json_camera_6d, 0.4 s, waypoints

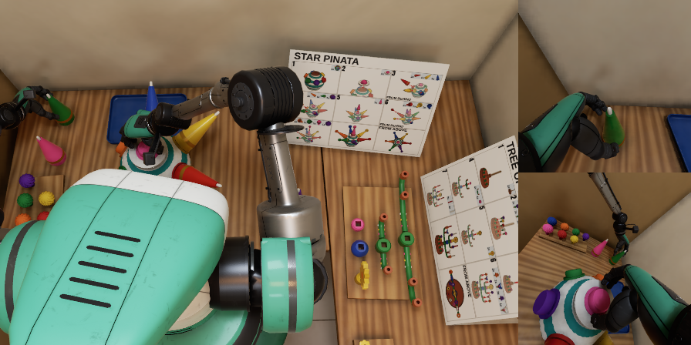R -290 -66 1214, 0 38 93, -95 -30 12, 58, tips 15 10 124, 24 83 125, 6 84 125, -10 40 66, -21 39 60. L -619 -198 1419, 42 15 90, 46 82 -35, 63, tips 15 -8 125, 24 -86 126, 6 -86 125, -10 -40 66, -21 -40 59. Base. Camera 1312, 0 -38 -92
{"right": {"position": [-0.290, -0.066, 1.214], "rotation": [-0.322, 0.877, -0.358, -0.947, -0.300, 0.117], "gripper": 0.058, "thumb": [0.015, 0.010, 0.124], "index": [0.024, 0.083, 0.125], "middle": [0.006, 0.084, 0.125], "ring": [-0.010, 0.040, 0.066], "little": [-0.021, 0.039, 0.060]}, "left": {"position": [-0.619, -0.198, 1.419], "rotation": [0.784, -0.555, -0.278, 0.456, 0.819, -0.348], "gripper": 0.063, "thumb": [0.015, -0.008, 0.125], "index": [0.024, -0.086, 0.126], "middle": [0.006, -0.086, 0.125], "ring": [-0.010, -0.040, 0.066], "little": [-0.021, -0.040, 0.059]}, "base": [0.000, 0.000, 0.000]}

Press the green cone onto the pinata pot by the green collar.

{"right": {"position": [-0.290, -0.064, 1.221], "rotation": [-0.323, 0.877, -0.356, -0.946, -0.301, 0.116], "gripper": 0.044, "thumb": [0.015, 0.018, 0.124], "index": [0.024, 0.075, 0.125], "middle": [0.006, 0.077, 0.125], "ring": [-0.010, 0.040, 0.066], "little": [-0.021, 0.039, 0.060]}, "left": {"position": [-0.610, -0.190, 1.447], "rotation": [0.784, -0.555, -0.277, 0.458, 0.819, -0.346], "gripper": 0.051, "thumb": [0.015, -0.013, 0.125], "index": [0.024, -0.079, 0.126], "middle": [0.006, -0.078, 0.125], "ring": [-0.010, -0.040, 0.065], "little": [-0.021, -0.040, 0.059]}, "base": [0.000, 0.000, 0.000]}
